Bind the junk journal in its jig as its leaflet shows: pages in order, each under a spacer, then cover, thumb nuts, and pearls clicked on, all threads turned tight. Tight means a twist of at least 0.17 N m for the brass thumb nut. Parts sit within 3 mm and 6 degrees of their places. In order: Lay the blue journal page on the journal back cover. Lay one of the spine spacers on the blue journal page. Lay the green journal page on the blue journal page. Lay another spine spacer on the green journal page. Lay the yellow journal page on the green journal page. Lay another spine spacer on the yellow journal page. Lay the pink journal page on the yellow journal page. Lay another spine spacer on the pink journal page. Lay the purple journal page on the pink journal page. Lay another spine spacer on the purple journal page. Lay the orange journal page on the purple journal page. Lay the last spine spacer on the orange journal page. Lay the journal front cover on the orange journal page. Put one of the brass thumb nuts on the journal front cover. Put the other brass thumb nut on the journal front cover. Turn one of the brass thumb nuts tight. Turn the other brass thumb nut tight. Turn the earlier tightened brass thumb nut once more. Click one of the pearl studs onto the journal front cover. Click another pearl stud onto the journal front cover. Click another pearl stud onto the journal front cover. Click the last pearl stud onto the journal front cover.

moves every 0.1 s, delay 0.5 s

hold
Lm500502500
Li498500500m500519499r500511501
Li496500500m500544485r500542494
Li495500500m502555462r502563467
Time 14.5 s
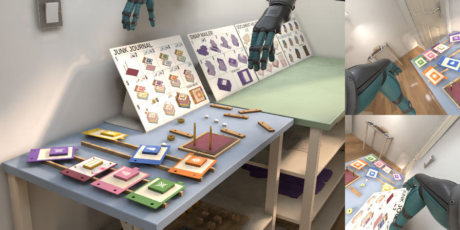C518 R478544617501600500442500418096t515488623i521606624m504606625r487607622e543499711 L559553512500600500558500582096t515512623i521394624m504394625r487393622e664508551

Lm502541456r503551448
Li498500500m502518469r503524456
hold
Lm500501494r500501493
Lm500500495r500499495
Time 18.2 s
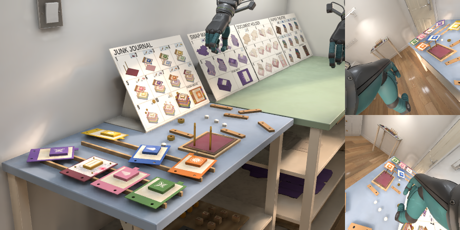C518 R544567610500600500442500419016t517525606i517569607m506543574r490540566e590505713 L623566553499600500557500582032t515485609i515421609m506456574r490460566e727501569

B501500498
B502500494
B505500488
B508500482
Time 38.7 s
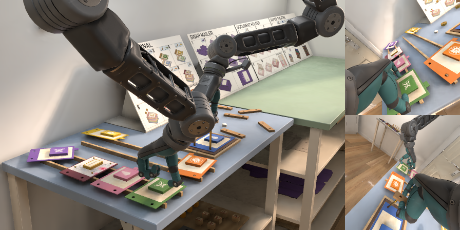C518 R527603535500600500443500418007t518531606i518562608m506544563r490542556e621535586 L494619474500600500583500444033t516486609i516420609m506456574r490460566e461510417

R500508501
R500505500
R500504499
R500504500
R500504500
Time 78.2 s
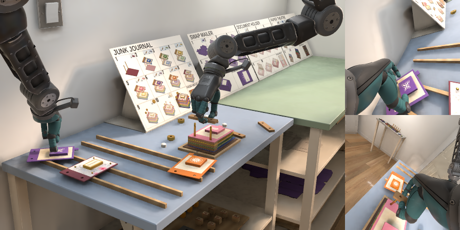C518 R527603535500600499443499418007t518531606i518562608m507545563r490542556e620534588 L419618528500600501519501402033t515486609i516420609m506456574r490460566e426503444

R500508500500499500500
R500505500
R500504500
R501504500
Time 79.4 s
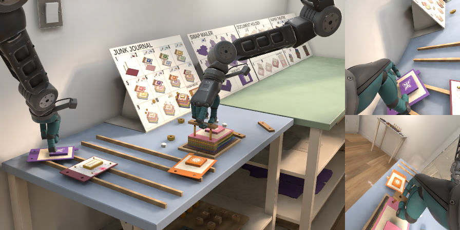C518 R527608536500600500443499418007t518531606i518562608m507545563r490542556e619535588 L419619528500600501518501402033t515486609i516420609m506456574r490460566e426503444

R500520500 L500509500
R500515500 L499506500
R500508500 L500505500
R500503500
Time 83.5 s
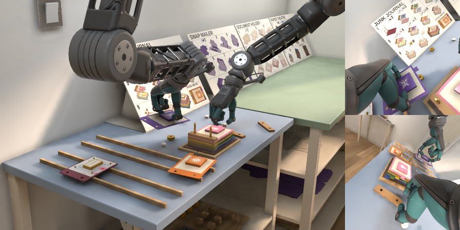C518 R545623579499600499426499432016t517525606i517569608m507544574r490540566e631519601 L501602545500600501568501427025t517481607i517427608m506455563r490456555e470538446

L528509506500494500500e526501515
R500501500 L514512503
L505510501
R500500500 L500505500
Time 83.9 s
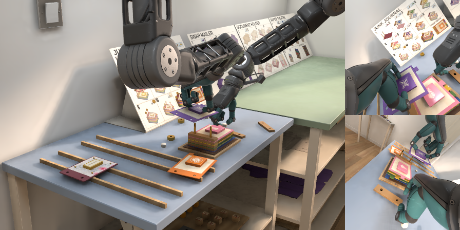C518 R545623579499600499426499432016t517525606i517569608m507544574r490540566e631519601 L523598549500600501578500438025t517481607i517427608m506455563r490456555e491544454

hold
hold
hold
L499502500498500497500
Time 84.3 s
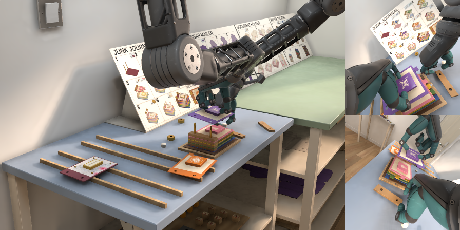C518 R545623579499600499426499432016t517525606i517569608m507544574r490540566e631519601 L533601551500600500582500443025t517481607i517427608m506455563r490456555e502545460

L499504501497499494500
L499505501496499492500
L500504501496500493500
L500503500
L500503500499500498500
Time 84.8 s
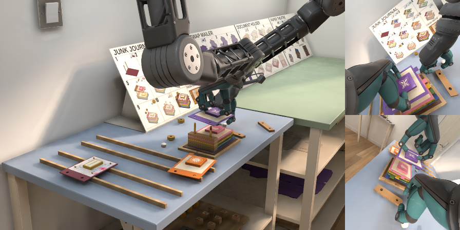C518 R545623579499600499426499432016t517525606i517569608m507544574r490540566e631519601 L533602551500600501582500443025t517481607i517427608m506455563r490456555e502545460

L500504500
L499504500
L500503500
L500502500
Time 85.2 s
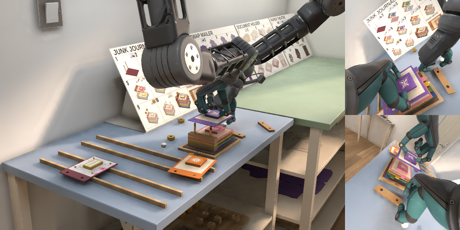C518 R545623579499600499426499432016t517525606i517569608m507544574r490540566e631519601 L533604551509599495582490444025t517481607i517427608m506455563r490456555e502545460

hold
hold
R500505500 L500507500
R500510500500501500500 L500513500
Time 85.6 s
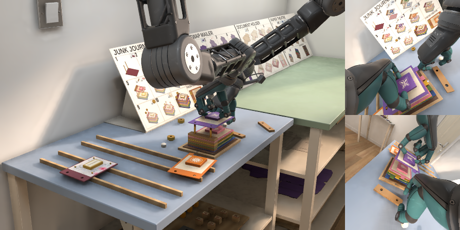C518 R545623579499600499426499432016t517525606i517569608m507544574r490540566e631519601 L533605552511599495582488444025t517481607i517427608m506455563r490456555e502545461

R500512500 L500516500
R499509500 L500515500
R500506500 L500512500
R500504500 L500507500
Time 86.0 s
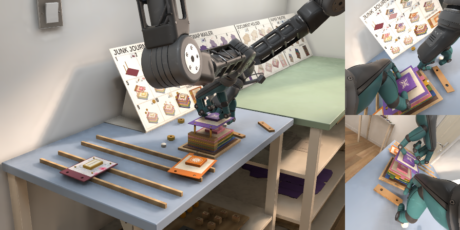C518 R545623579499600499426499432016t517525606i517569608m507544574r490540566e631519601 L533606552511599495582488444025t517481607i517427608m506455563r490456555e502545461

L500503500
hold
hold
hold
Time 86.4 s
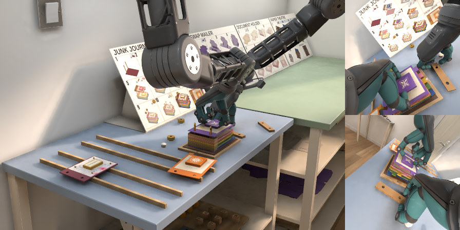C518 R545627579499600499426499433016t517525606i517569608m507544574r490540566e630521599 L533612552511599494582488444025t517481607i517427608m506455563r490456555e502545462

hold
R499500500
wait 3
Rt501505500i501495500 Lt500496499i500504499
Lt500499500i500501500
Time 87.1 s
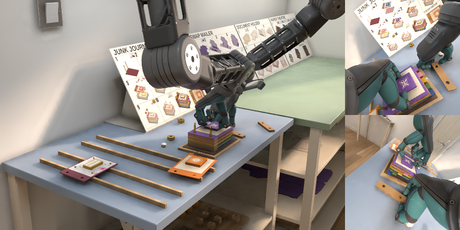C518 R545628579499600499426499433016t517525606i517569607m507544574r490540566e629522599 L533613552511599495582488444025t517481607i517427608m506455563r490456555e502545462

Rt500504500 Lt500501500i500499500
Rt500502500i500495500 Lt499503501i500497500
Lt499506503i499495501
Ri499500500 Lt499504502
Rt500500499i500499499 Lt500502501i499496501
Rt500503498i501497498m500500497r500500497 Li500496501
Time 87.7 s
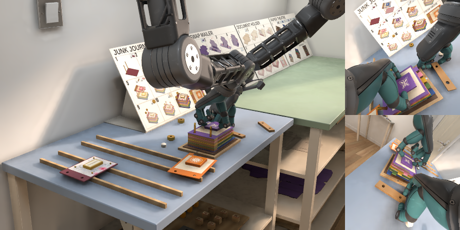C518 R545628579499600499426499433011t518528606i518565607m507544574r490540566e629522599 L533614552511599495582488444025t517481607i517427608m506455563r490456555e502545462

R500499499i501496498 L500500500i500496501
R500497500t500504499i501495499m500500497r500500497 L499496500i500496501
R500493500m500500497r500500497 L498491501i500496501
R500485500m500500497r500500497 L497482500i500498502m500501502r500501502
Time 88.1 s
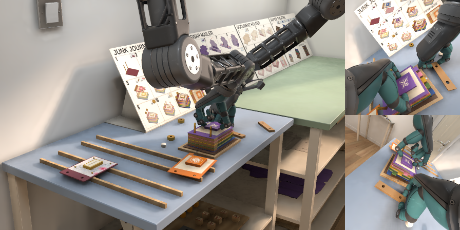C518 R545628579499600499426499433008t518529607i518562608m507544574r490540566e629522599 L533613552511599495582488444031t516486609i516424607m506455563r490456555e502545462

R499477500i501495498m500500497r500500497 L496475497i499500501m500501506r500502506e496499494
R498467498m500500497r500501497 L492475484501498501500i499501501r500503506e491497483
R494461494500499500500 L487481470501497503500t499500500m500500506r500502507e487493472
R487463482500497500500m500500497r500501498 L484492456501496504500i500501500m500500506r500501505e483489463
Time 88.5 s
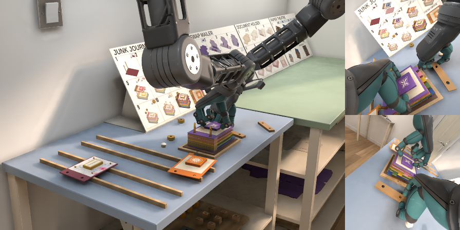C518 R545627579499600499426499433007t518531606i518562607m507544571r490540563e629521599 L533613552511599495582488444033t516486609i516421608m506455563r490456555e502545462

R478469472500495500500 L483502450501496504500
R471477464500494500500m500500497r500501498 L482509447502496504500m500500503r500500502
R469483461500494500500 L484511447502496504500
R468487460499493500500 L485515449501496504500
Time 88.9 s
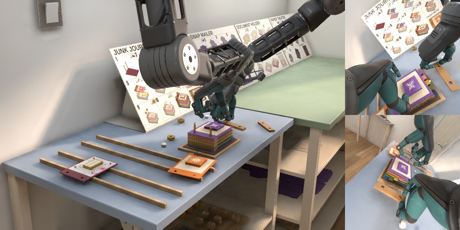C518 R544618579499600500426499433007t517531606i518562608m507544567r490540559e633517601 L531604550511599495582489445033t516486609i516419610m506456568r490459560e500544458

R468488460500493500500m500501500r500501499 L486519454501496503500
R468489461500493500500 L488525465501496503500e487491487
R470492462500494500500 L492528477
R476500471500495500500 L496524489
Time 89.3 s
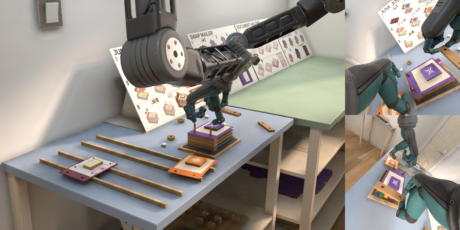C518 R537605569499600500430499429007t518531606i518562608m507544564r490541557e631518602 L524604530505600498586494449033t515486609i515420610m506456574r490460565e493539443

R484509479500496499500 L499516496
R492511488 L501508500
R497509496 L500503501
R500505500
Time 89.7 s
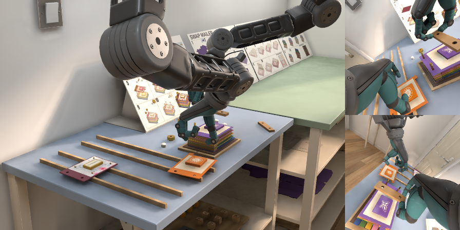C518 R524600553499600499437499422007t518531606i518562608m507545563r490543556e621529596 L518611512501600500589499454033t515486609i515420610m506456574r490460566e486533432

L500500500
hold
R500500500
hold
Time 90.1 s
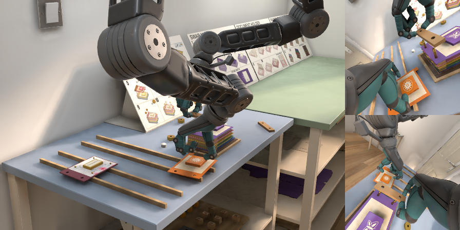C518 R516602543500600499442500419007t518531606i518562608m507545563r490543555e611536592 L517619509500600500589500455033t515486609i515420610m506456574r490460566e486533433

R500503500500502500500
R500506500500503500500
R500506500
R499505500
R500504500
R500504500
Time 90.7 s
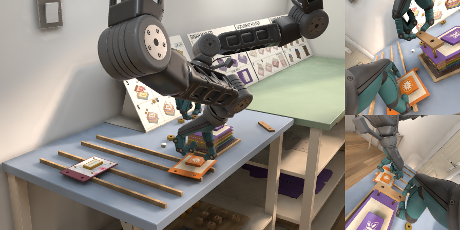C518 R516603543500600499442500419007t518531606i518562608m507545563r490543555e611536591 L517619509500600500589500455033t515486609i515420610m506456574r490460566e486533433

R500504500
R500503500
R500502500
hold
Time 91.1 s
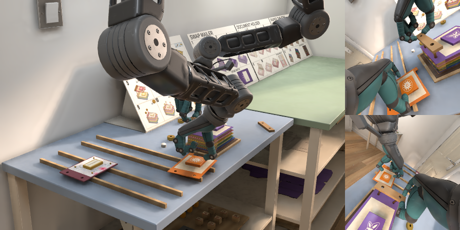C518 R516606543500600499439500420007t518531606i518562608m507545563r490543555e611537590 L517619509500600500589500455033t515486609i515420610m506456574r490460566e486533433

hold
hold
R500512500 L500505500t500500499i500501499
R500522500 L500510500
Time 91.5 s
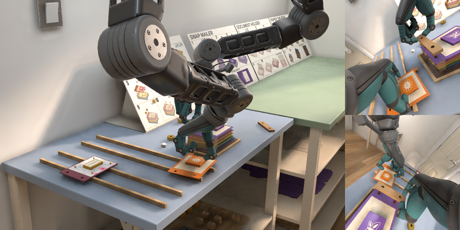C518 R516607543500600499439500420007t518531606i518562608m507545563r490543555e611537590 L517619509500600500589500455033t515486609i515420610m506456574r490460566e486533433

R500520500 L500511500
R499510500 L500509500
R500504500t501503499i500494497 L500507500
L500505500
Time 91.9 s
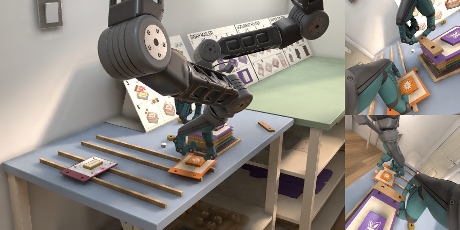C518 R516608543500600499439500420007t518531606i518562608m507545563r490543555e611537590 L517619509500600500589500455033t515486609i515420610m506456574r490460566e486533433

hold
hold
Rt501502499i501496498 Lt501496498i501505499
Rt500501499i500499499 Lt501495498
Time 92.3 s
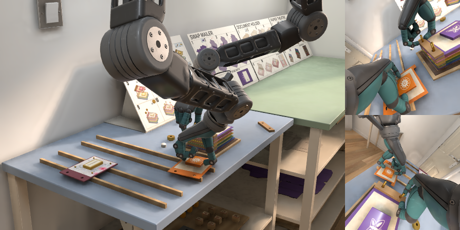C518 R516614543500600499440500420007t518531606i518562608m507545563r490543555e609538589 L517623509500600500589500455032t515486608i516421609m506456574r490460566e486534434

Rt500499500i500501500
Rt500496500i500503500 Lt501496500i501505500
Rt499494500i499505500 Lt500499500i500502500
Rt499493501i499507500m500499505r500498505 Lt500496500i500504499m500500498r500500498
Rt499497500i499505500m500500506r500497506 Lt500495499m500500497r500500497
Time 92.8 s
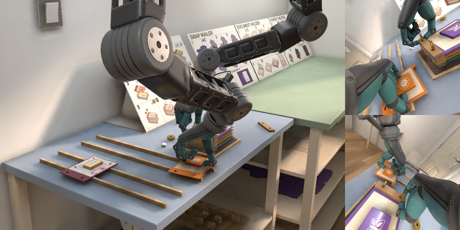C518 R516614543500600499440500420007t518531607i518562608m507545563r490543555e609538589 L517624509500600500589500455029t516484607i516423608m506456574r490460566e487534435

Ri500502500m500500506r500497507 Li501505499m500500497
R500499500m499500506r500500506 Lm500500497r500500497
R500495500t500501500 Lm500500497r500500497
R500490500m500499504 Lm500500497
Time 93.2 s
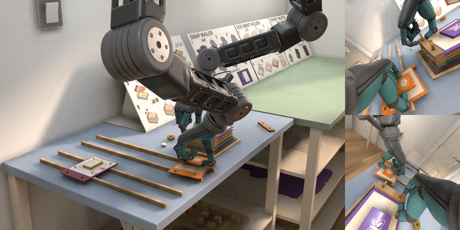C518 R516615543500600499440500420014t517526607i517566608m507545563r490543556e609538589 L517624509500600500589500455026t516482607i517426608m506456574r490460566e487534435

R500481501r500500501 Lt500495499m500500497r500500497
R501474501500498500500
R505472505500493500500 Lm500500497r500499497
R511475508500488500500
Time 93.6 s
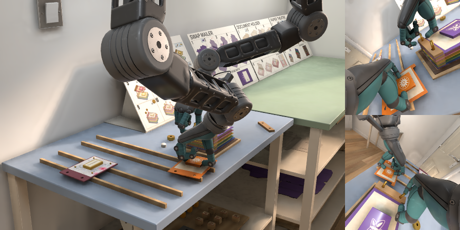C518 R516614543500600499440500420018t517524607i517569608m506544571r490540564e610538589 L517624509500600500589500455025t516481607i517426608m506456570r490460562e487534435

R516483512500484500500 Lm500500497r500499498
R518493513500481500500
R518500513500480500500 L500498500
R518504513500481500500 L500495500m500499499r500499499
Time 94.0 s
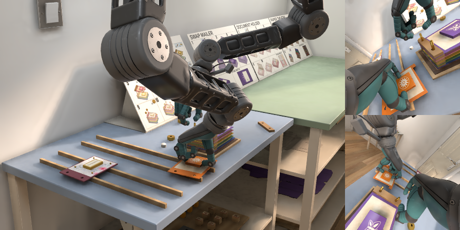C518 R516606543500600499441499419016t517525607i517569608m507544574r490540566e611537591 L517624509500600500589500455025t516481607i517426608m506456567r490460559e487534435

R518505513500481499500 L500490500
R518507514500481499500 L500485500
R517507513500480500500 L500479501
R518507513500480500500 L500474501
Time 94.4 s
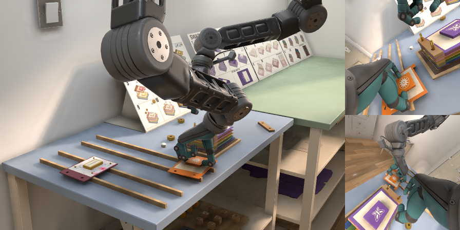C518 R522600548499600500461500408016t517525607i517569608m507543574r490540566e612532598 L517624509500600500589500455025t516481607i517426608m506456563r490459557e487534435

R518507513500481499500 L501471504e496496495
R518507514500481499500 L503470508e498498498
R518507514500481500500 L505473515500501500500
R518508514500481500500 L508477520500502500500
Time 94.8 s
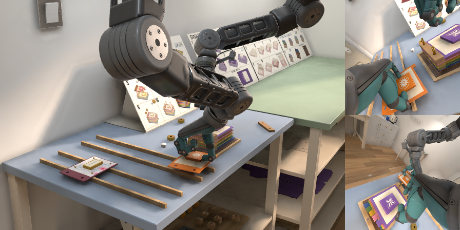C518 R530602554499600500488500401016t517525607i517569608m507543574r490540566e611529604 L517619509500600500589500455025t516481607i517426608m506455563r490458556e486533433

R518508513500481500500 L510482525500503500500
R518507513500480499500 L510485528
R518507513500480499500 L511488529500502500500
R518507513500481500500 L511490530500503500500
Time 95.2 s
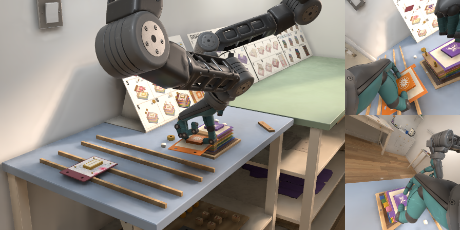C518 R537605559499600500516500401016t517525607i517569608m507543574r490540566e610526607 L518607511500600500589500455025t516481607i517426608m506455563r490458556e485532431

R518507514500481500500 L511492530500503500500
R518507514500481500500 L511492530500503500500e513512523
R518507513500481500500 L511492530501503500500e512511524
R518507513501481500500 L511492530501503500500e513510524
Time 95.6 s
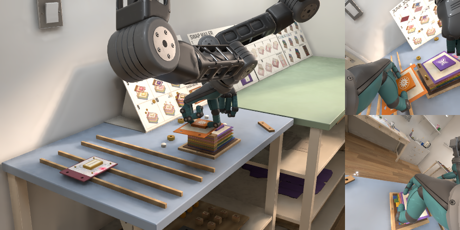C518 R545608564500600499542500409016t517525607i517569608m507543574r490540566e609525610 L522600521500600500588500452025t516481607i517426608m506455563r490458556e489534435

R518507513501480500500 L512494530500502500500e514508525
R518507513500480500500 L511498531500502500500
R518507514500481500500 L510505528500503500500
R518507513500481499500 L509512524
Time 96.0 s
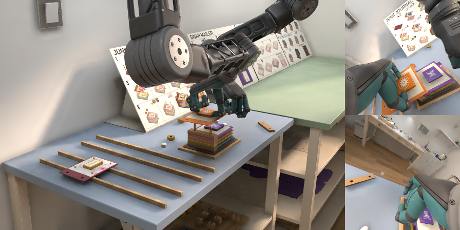C518 R552611570499600499565500424016t517525607i517569608m507543574r490540566e608523612 L526597534500600500585500448025t516481607i517426608m506455563r490458556e496539443

R518507513501481499500 L506516515
R518507513500481500500 L503516508
R518507513500481500500 L501513502
R518507513500481500500 L500508501
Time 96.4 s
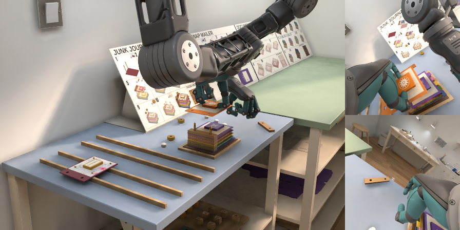C518 R560614575499600499584500445016t517525607i517569608m507543574r490540566e608522613 L531595546500600500584500445025t516481607i517426608m506455563r490458556e501542453

R517507513500480500500
R518507513500480500500
R518507514501481500500
R518506513501482500500 L500500500500501500500
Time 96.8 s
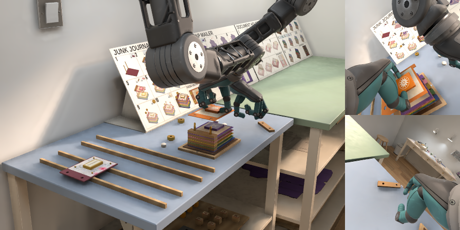C518 R567617580499600499595500469016t517525607i517569608m507543574r490540566e609520614 L533601552500600500583500444025t516481607i517426608m506455563r490458556e504544460

R515506511500484500500
R513505509500486500500
R509504507500490500500
R506502504500494500500
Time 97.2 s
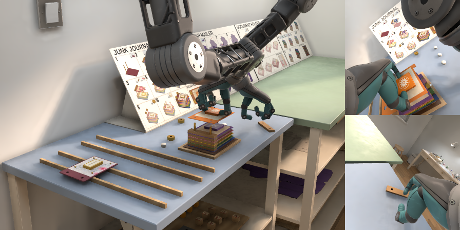C518 R575620586500600499600500497016t517525607i517569608m507543574r490540566e611518616 L533602552500600500583500444025t516481607i517426608m506455563r490458556e504544460

R503501502500497500500
hold
hold
hold
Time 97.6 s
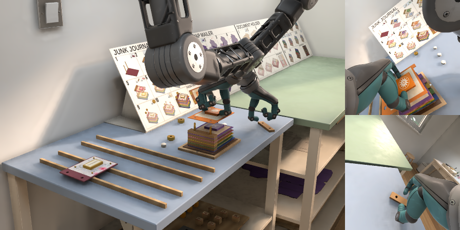C518 R581623590500600499598501519016t517525607i517569608m507543574r490540566e613516617 L533602552500600500582500443025t516481607i517426608m506455563r490458556e504544460

L500504499500499500500
L501508499
L501508499
L500506500t501496499i500505498r500499500
L499504500
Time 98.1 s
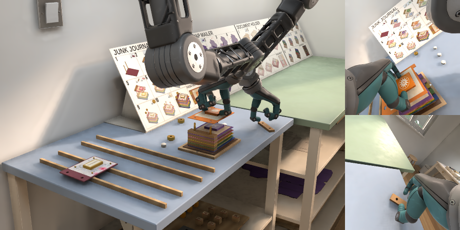C518 R582623591500600499597501523016t517525607i517569608m507543574r490540566e614515617 L533602552500600500582500443025t516481607i517426608m506455563r490458556e504544460

L500503500
L500503500
hold
L500502500
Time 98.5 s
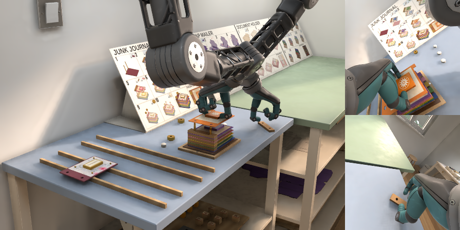C518 R582623591500600499597501523016t517525607i517569608m507543574r490540566e614515617 L533605552500600500583500444025t516481607i517426608m506455563r490458556e504544460

hold
hold
hold
L500498500
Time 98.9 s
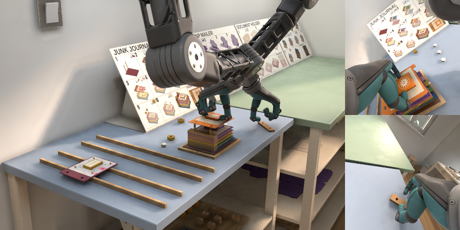C518 R582623591500600499597501523016t517525607i517569608m507543574r490540566e614515617 L533606552500600500583500444025t517481607i516426607m506455563r490457556e504544461

L500497500
L500496500503501497500
L499496500505501495500
L499498499504501496500
